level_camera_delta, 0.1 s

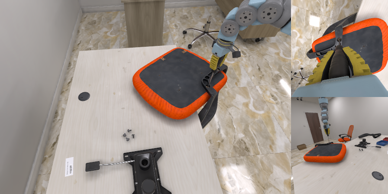R 338 609 679, 0 100 0, -80 0 -59, 17. Base. Camera 854, -1 78 63, 100 2 0

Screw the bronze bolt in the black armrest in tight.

R501503501499509500487 B500500500
